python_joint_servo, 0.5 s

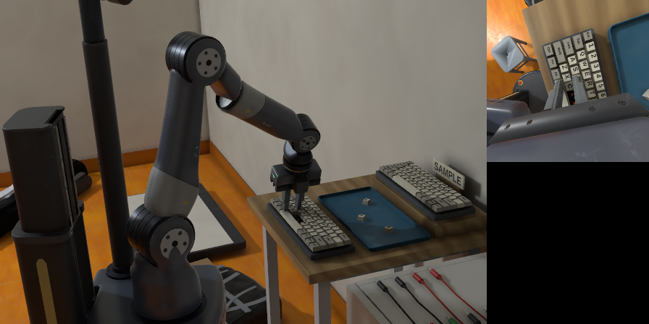R joints -36 23 102 25 52 -88, 338 290 45, -12 32 -94, 95 32 -1, 22. Torso joints 373. Camera 300 -1347 816, -4 93 -37, 100 2 -6
arm.servo_j([-0.620, 0.408, 1.782, 0.435, 0.900, -1.540])
arm.gripper.move(0.022)
torso.move(0.373)

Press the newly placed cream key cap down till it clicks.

arm.servo_j([-0.621, 0.389, 1.773, 0.425, 0.926, -1.524])
arm.gripper.move(0.007)
